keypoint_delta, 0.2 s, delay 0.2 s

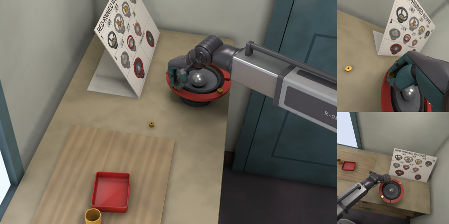R 92 945 1108, 3 100 0, -62 2 78, 8, tips 16 37 121, 23 60 122, 6 59 123, -8 28 66, -17 31 57. Base. Camera 1059, 5 70 72, 100 -7 0

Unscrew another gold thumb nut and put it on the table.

R503500501497500522492499478t499512495i499495498m500492496r500500497l500500500 B500500500
